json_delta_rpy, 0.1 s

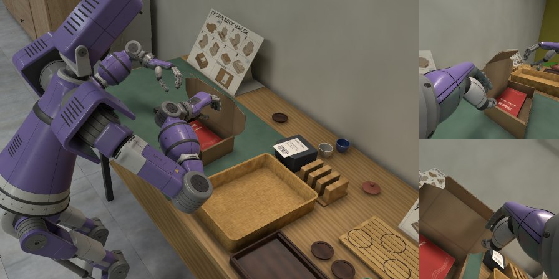R 510 -95 1025, 64 8 -76, 74 18 65, 27, tips 15 26 124, 21 67 126, 4 68 125, -12 68 122. L 520 190 978, -7 -69 -72, -81 46 -36, 26, tips 15 -26 125, 21 -67 126, 4 -67 125, -12 -68 122. Base. Camera -261 -1156 1894, 47 64 -60, 82 -57 4

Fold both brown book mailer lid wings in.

{"right": {"position": {"x": 2.4, "y": -6.6, "z": 0.4}, "rotation": {"roll": 2.4, "pitch": 2.3, "yaw": 0.5}}, "left": {"position": {"x": 4.8, "y": 3.3, "z": 4.5}, "rotation": {"roll": -2.4, "pitch": 2.0, "yaw": 2.8}}}
